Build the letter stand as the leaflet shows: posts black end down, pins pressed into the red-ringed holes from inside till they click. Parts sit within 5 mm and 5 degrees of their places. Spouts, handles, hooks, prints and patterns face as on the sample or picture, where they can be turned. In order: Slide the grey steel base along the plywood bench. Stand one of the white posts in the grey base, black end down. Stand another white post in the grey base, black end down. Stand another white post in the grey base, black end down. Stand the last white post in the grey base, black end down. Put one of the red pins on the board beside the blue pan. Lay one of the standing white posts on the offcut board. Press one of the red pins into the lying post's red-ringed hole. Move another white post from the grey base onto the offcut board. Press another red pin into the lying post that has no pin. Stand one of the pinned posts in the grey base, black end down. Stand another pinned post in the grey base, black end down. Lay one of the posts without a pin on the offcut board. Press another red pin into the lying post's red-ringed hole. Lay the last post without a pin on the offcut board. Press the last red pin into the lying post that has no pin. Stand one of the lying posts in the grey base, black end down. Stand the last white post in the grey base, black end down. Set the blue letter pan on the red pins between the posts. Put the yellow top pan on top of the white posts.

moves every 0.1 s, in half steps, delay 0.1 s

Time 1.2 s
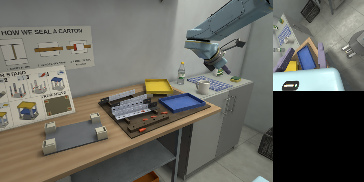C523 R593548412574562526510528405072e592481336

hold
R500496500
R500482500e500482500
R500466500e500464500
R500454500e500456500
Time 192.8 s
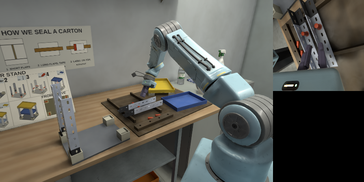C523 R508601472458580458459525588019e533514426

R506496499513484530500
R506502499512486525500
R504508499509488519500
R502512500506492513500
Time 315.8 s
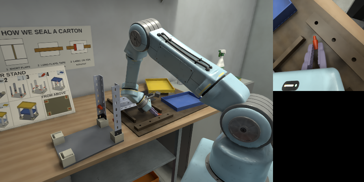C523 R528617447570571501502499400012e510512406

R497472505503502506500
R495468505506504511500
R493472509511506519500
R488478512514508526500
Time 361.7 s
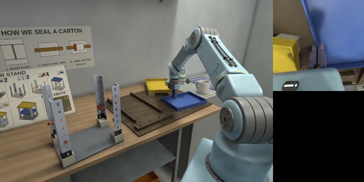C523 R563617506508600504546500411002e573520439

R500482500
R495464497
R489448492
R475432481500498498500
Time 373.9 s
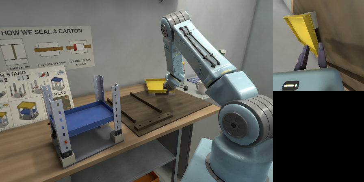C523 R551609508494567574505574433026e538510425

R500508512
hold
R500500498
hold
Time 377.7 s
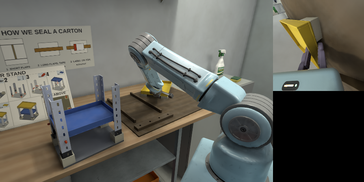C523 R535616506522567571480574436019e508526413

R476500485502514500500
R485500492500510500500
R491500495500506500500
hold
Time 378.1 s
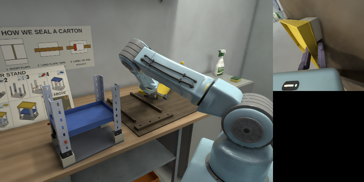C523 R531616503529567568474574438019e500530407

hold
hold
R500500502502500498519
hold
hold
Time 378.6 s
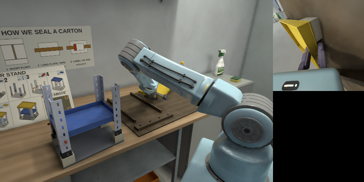C523 R530616503529567568474574438019e499531406

hold
hold
hold
hold
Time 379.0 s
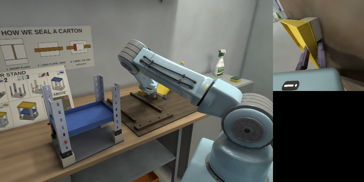C523 R530616503529567568474574438028e499531406

hold
hold
hold
R499500496
R497498492
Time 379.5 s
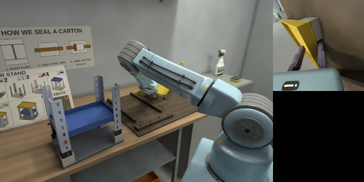C523 R530616503530567568474575439038e499532406

R494490485500498500500
R491484477500496500500
R490476473502488498500
R493468477501480496500
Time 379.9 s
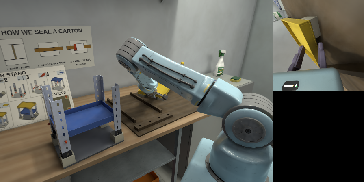C523 R529613499528566569476575438038e498529403

R500468488501472496500
R508470497503468495500
R514472500503464495500e556438524
R516472502502462498500e569438532
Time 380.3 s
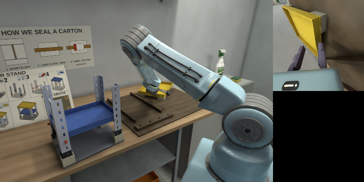C523 R529607497515564575492577436038e502519402

R525474506502464500500e576444535
R530480510502462500500e583454540
R541484514504462499500e592462547
R553490518504464501500e601472554
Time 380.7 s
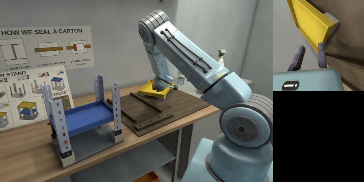C523 R536601499491562578514578439038e522505412

R564498525503464504500e608486559
R571506530503462506500
R574514534505464507500
R574520536505464507500
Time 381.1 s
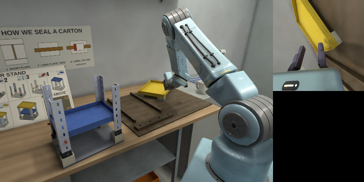C523 R548601504471559575526580446038e539504421

R568524536505464509500
R558524534505464509500
R547522529507466509500
R536520525508466511500
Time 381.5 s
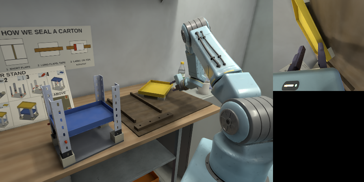C523 R562606512446553565534585460038e565515436

R527516520510466513500
R523514519510466513500
R516512516512468514500
R510508513512470514500
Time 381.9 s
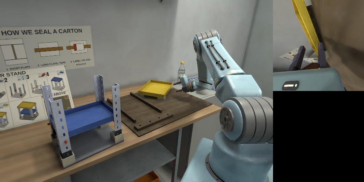C523 R568609516426542553534591476038e580527441

R500508514512470514500
R490508516512474512500
R480512517509480509500
R472510518507488507500
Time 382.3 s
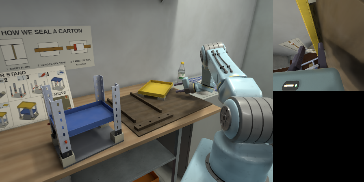C523 R567611519415532541530595489038e587536444

R470510515503494504500
R475508510
R485502506
hold
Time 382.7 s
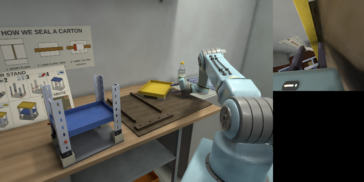C523 R561613521412530538529595492038e586543445

hold
hold
R490504503
R479508509
R464510515
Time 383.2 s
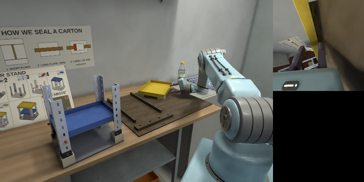C523 R560613522412530538529595491038e586543445

R458512518
R464510515
R473506512
R481502509
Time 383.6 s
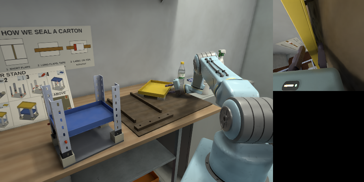C523 R552616525412530538529595491038e581547446

R487502506
hold
R498498502
R498490502501500504500
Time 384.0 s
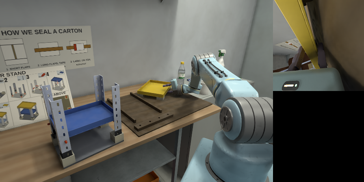C523 R549616527412530538529595491038e580549446

R496480503501500506500
R496466503501500508500
R492458501501500510500
R494464503501500510500
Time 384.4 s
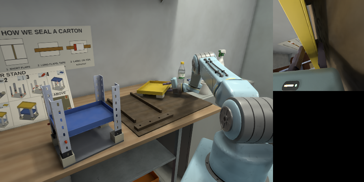C523 R548611527411525538524597492038e581546446

R494474503501500508500
R496486501
hold
R500500500
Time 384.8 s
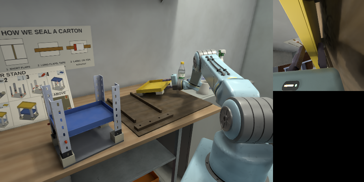C523 R547606527410521539520598493038e581544446

hold
R500500500500500500462
hold
hold
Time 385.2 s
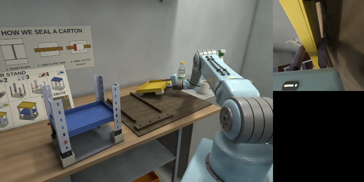C523 R547606528410521538520598493036e581544446

hold
hold
hold
hold
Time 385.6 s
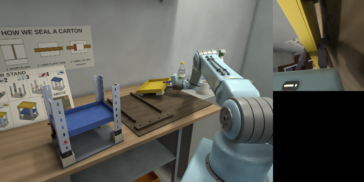C523 R547606528410521538520598492023e581544446

hold
R500492500
R500482498
R495468495502502500500
R486454488500506500500
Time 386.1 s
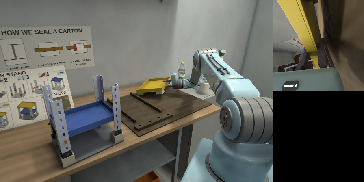C523 R547602527411521539520598493023e580540445

R472446474500510500500
R458442462500514500500e455408472
R442442448498518500500e442400462
R434446439498522500500
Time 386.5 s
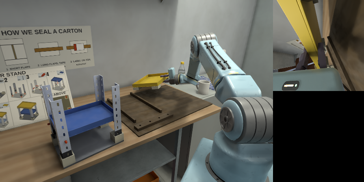C523 R540592521414522547520598490023e575526441

R436448435498522500500
R438446434498520500500
R439446432500518500500
R439444428502516500500
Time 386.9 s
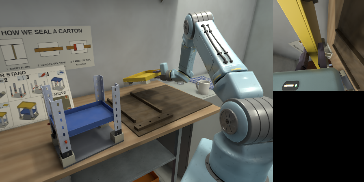C523 R525579505425523562518597486023e560501426

R441444428502516500500
R443444428500514500500
R445444425500512502500
R446442425502512502500
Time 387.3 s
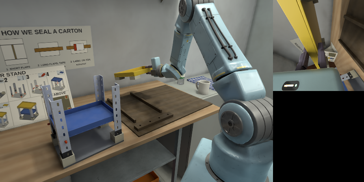C523 R512567488432523570516597484023e551486410

R448444425504512501500
R450444420504510501500
R452446418504508501500
R452446418505508503500
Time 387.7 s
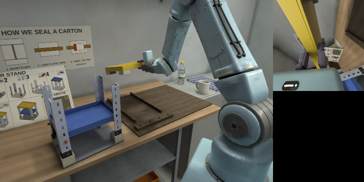C523 R502555471439521576515598485023e547475392

R451448416505508503500
R455452416505506503500
R455452412507504503500
R455454412507504503500
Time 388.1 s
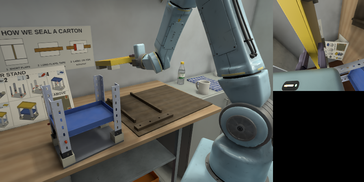C523 R493545455442517580512598487023e546469379

R455460412505504503500
R454462406507502505500
R454468406507500505500
R454472406507500505500
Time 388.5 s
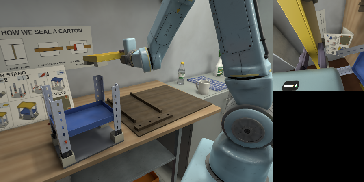C523 R483537435444512582509599491023e548465364

R453478404507500505500
R453484402507498505500
R453492404507498505500
R451498402507496505500
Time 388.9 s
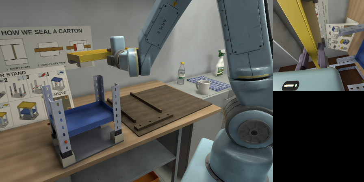C523 R472533411443506582505600496023e547464354

R451508404507496505500
R451514404507496505500
R457524417505496505500
R464534433505496505500e437526487
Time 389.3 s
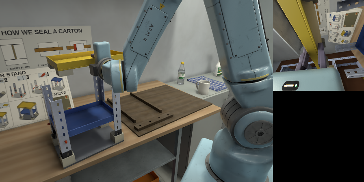C523 R463535393441501581502600500023e539466350

R475542457e438528493
R486544476
R495534491
R500524498
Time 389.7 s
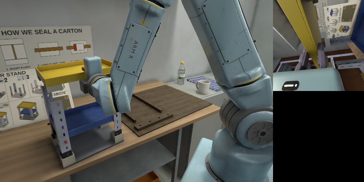C523 R458544384440499580501600502023e525472348

R500512502
hold
R500498500
R500498500502500502500
hold
